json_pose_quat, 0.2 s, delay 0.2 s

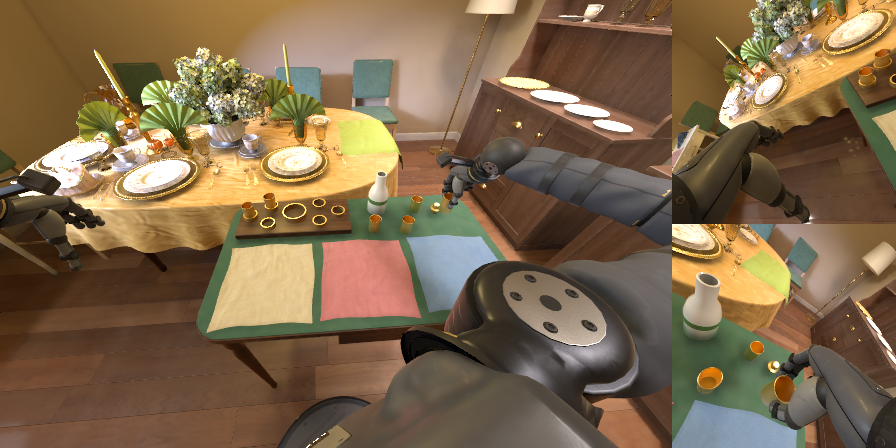R 318 -633 942, 0 -1 -100, 68 -73 1, 31, tips 15 22 124, 23 68 125, 6 68 125, -10 42 56, -22 42 51. L 640 160 1023, 0 0 -100, -97 26 0, 96, tips 15 12 123, 21 -106 124, 4 -106 125, -13 -107 122, -28 -104 102. Base. Head -38 45. Camera 114 -50 1357, 56 -43 -71, -61 -79 0
{"right": {"position": [0.318, -0.633, 0.942], "rotation": [0.004, 0.930, 0.367, 0.000], "gripper": 0.031, "thumb": [0.015, 0.022, 0.124], "index": [0.023, 0.068, 0.125], "middle": [0.006, 0.068, 0.125], "ring": [-0.010, 0.042, 0.056], "little": [-0.022, 0.042, 0.051]}, "left": {"position": [0.640, 0.160, 1.023], "rotation": [0.002, 0.609, -0.793, 0.001], "gripper": 0.096, "thumb": [0.015, 0.012, 0.123], "index": [0.021, -0.106, 0.124], "middle": [0.004, -0.106, 0.125], "ring": [-0.013, -0.107, 0.122], "little": [-0.028, -0.104, 0.102]}, "base": [0.000, 0.000, 0.000], "head": [-0.662, 0.786]}

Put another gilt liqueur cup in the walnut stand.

{"right": {"position": [0.361, -0.555, 0.946], "rotation": [-0.001, 0.907, 0.420, 0.002], "gripper": 0.017, "thumb": [0.017, 0.039, 0.120], "index": [0.022, 0.060, 0.124], "middle": [0.006, 0.061, 0.122], "ring": [-0.010, 0.043, 0.056], "little": [-0.021, 0.042, 0.051]}, "left": {"position": [0.641, 0.160, 1.023]}}
